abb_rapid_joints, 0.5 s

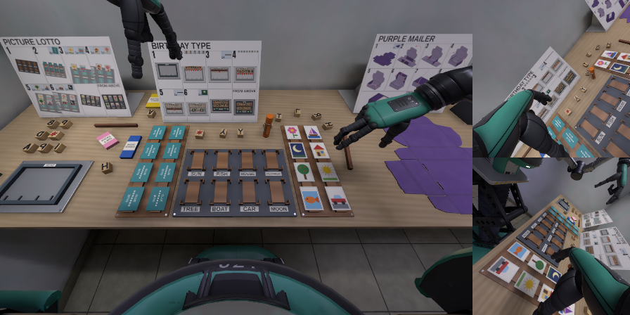R joints 21 58 5 105 100 -104 -66, 397 -333 170, 1 0 -100, 0 100 0, 96, tips 15 -12 123, 23 106 124, 6 106 125, -10 40 66, -21 39 59. L joints 83 45 -41 112 75 -106 36, 466 157 345, -12 3 -99, -94 33 13, 96, tips 15 12 123, 24 -105 124, 6 -106 125, -10 -40 66, -21 -39 60. Torso joints 252. Base. Head 0 48. Camera 127 0 494, 57 0 -82, 0 -100 0
T_ROB_R: MoveAbsJ [21.2,58.4,4.9,105.0,100.3,-103.7,-65.5], vmax, fine, tool0;
T_ROB_R: g_MoveTo 96.0;
T_ROB_R: Set_thumb [15.0,-12.3,123.0];
T_ROB_R: Set_index [23.2,105.6,124.3];
T_ROB_R: Set_middle [5.9,106.3,125.3];
T_ROB_R: Set_ring [-10.1,40.0,66.1];
T_ROB_R: Set_little [-21.3,39.3,59.2];
T_ROB_L: MoveAbsJ [83.0,45.2,-41.4,111.8,74.7,-105.9,35.6], vmax, fine, tool0;
T_ROB_L: g_MoveTo 96.0;
T_ROB_L: Set_thumb [15.1,12.3,123.0];
T_ROB_L: Set_index [23.7,-105.4,124.3];
T_ROB_L: Set_middle [6.0,-106.2,125.3];
T_ROB_L: Set_ring [-9.6,-40.1,66.3];
T_ROB_L: Set_little [-21.1,-39.2,60.0];
Set_torso [252.1];
Set_base [0.0,0.0,0.0];
Set_head [0.1,48.4];

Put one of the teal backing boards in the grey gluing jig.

T_ROB_R: MoveAbsJ [21.1,58.4,4.9,105.0,100.3,-103.6,-65.5], vmax, fine, tool0;
T_ROB_R: Set_thumb [14.9,-12.0,123.1];
T_ROB_R: Set_middle [5.4,106.3,125.3];
T_ROB_R: Set_ring [-10.2,40.7,66.6];
T_ROB_R: Set_little [-21.0,39.4,59.2];
T_ROB_L: MoveAbsJ [59.0,47.2,-25.0,117.8,81.3,-103.5,11.1], vmax, fine, tool0;
T_ROB_L: Set_thumb [15.1,12.0,123.1];
T_ROB_L: Set_index [23.2,-105.6,124.3];
T_ROB_L: Set_ring [-9.6,-40.1,66.7];
T_ROB_L: Set_little [-21.0,-39.2,59.9];
Set_base [0.2,-0.1,0.0];
